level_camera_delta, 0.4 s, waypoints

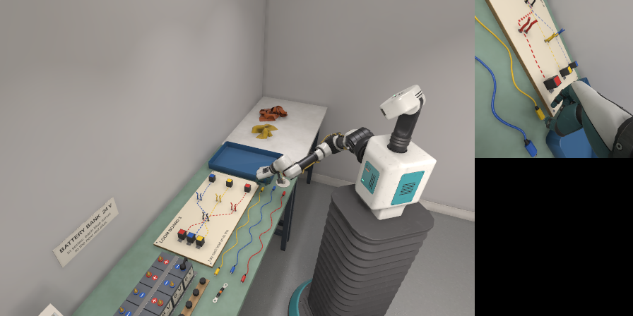R 135 1144 1330, 3 96 30, -100 0 8, 12, tips 15 28 124, 16 66 125, 6 44 74, -10 40 66, -22 39 59. Base. Camera 1200, -1 58 81, 100 1 0

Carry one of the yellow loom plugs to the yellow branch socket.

R500541500499487500501t500500500i500500500m500500500r500500500l500500500 B500500500
